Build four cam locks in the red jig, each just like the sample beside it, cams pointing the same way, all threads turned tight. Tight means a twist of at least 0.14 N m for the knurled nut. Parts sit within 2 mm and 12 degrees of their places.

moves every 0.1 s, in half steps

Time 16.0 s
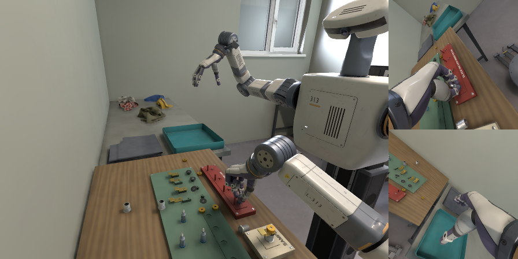C520 R517530494500600500406500466096t515488623i521606624m504606625r487607622l472604602e578540545 L537601378491600496535500406006t516464624i524444625m506443625r490459563l479461557e598580298

hold
hold
hold
Lm500501500
hold
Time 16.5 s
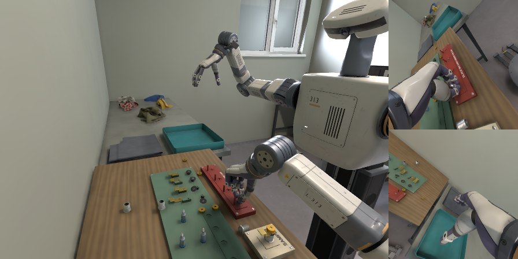C520 R517530494500600500406500466096t515488623i521606624m504606625r487607622l472604602e578540545 L537601378491600496535500406006t516464624i524444625m506442625r490459563l479461557e598580298

hold
hold
L500502500498492499500
L500506500496488499500e499494498
L499508502496504499500
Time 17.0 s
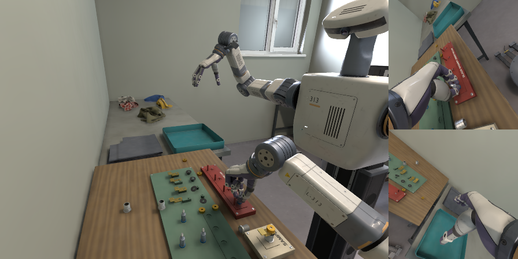C520 R517530494500600500406500466096t515488623i521606624m504606625r487607622l472604602e578540545 L537601378492600495539498408006t516464624i524444625m506442625r490459563l479461557e597580298

L500506500498520501500
L500506500500514500500
L500504500502496501500
hold
hold
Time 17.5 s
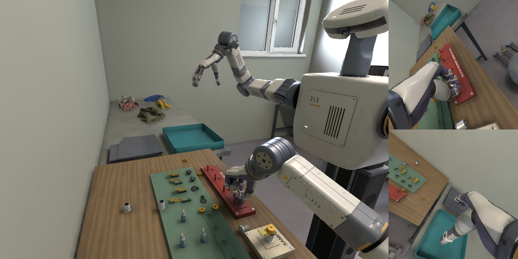C520 R517530494500600500406500466096t515488623i521606624m504606625r487607622l472604602e578540545 L537602378491599495535499406006t516464624i524444625m506442625r490459563l479461557e597579298

L500500500
hold
hold
L500500500498500499500t500498500
Lt500501500i500501500m500501500
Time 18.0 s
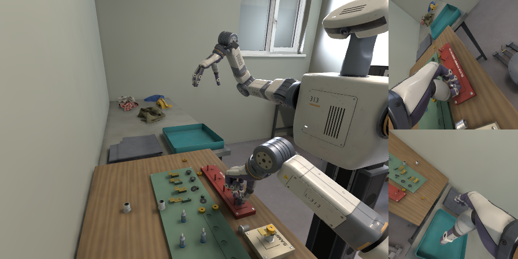C520 R517530494500600500406500466096t515488623i521606624m504606625r487607622l472604602e578540545 L537602378491599494535498406006t516464625i524444625m506442625r490459563l479461557e597579298

L500492500t500502500i500498500m500498500
L501482498t500504500i500495500m500495500
L497462497t500509500i501489500m500490500r500500501l500500501
L488448490t500507500i500491500m500493500r500500502l500500502
L462450471502498499500
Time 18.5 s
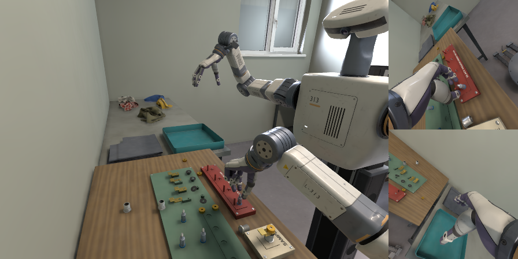C520 R517530494500600500406500466096t515488623i521606624m504606625r487607622l472604602e578540545 L536594376491599494535498406024t516472625i525434625m506433626r490459564l479461558e595576298

L436464447503496497500t499501500r500500502l500500502
L417482432504496495500i499500500
L412494428504496495500
L410500427504496495500
L410498427503496497500
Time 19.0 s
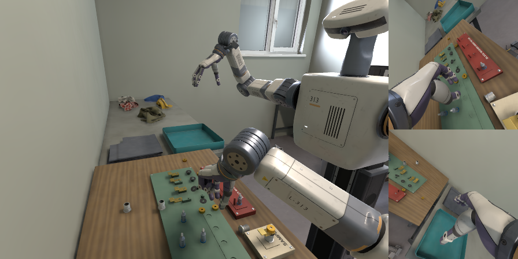C520 R517530494500600500406500466096t515488623i521606624m504606625r487607622l472604602e578540545 L515591360496600498538499408025t515473625i524433625m506433626r490459566l479461559e590571298

L411500426501496496500
L412504428502496494500
L417518433503496497500
L429534443503496497500
L456550463
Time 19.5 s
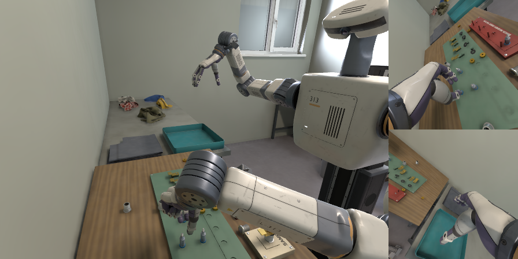C520 R517530494500600500406500466096t515488623i521606624m504606625r487607622l472604602e578540545 L495595343500600501541500409025t515473625i523433625m506433626r490459566l479461559e580565305

L482556483
L497548495
L500532500
L499516502
hold
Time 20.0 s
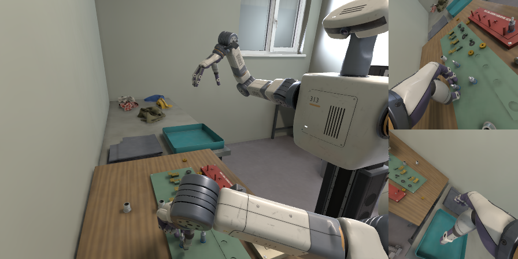C520 R517530494500600500406500466096t515488623i521606624m504606625r487607622l472604602e578540545 L494604342500600500541500409025t515473625i523433625m506433626r490459566l479461559e580568307

hold
hold
hold
L499500498500510500500t500494500i500505500m500505500
L499500498500518500500
L498498499500514500500t500494500i500505500m500505500
